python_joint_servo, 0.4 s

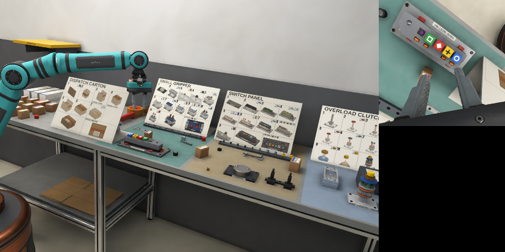R joints 56 22 61 -5 95 -108, 502 -689 207, -5 -7 -100, -78 63 -1, 38. Base. Camera -656 -1514 601, 86 40 -32, 45 -89 9
arm.servo_j([0.980, 0.391, 1.057, -0.079, 1.659, -1.878])
arm.gripper.move(0.038)
base.move(0.000, 0.000, 0.000)

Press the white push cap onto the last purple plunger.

arm.servo_j([0.904, 0.313, 1.025, 0.018, 1.792, -1.277])
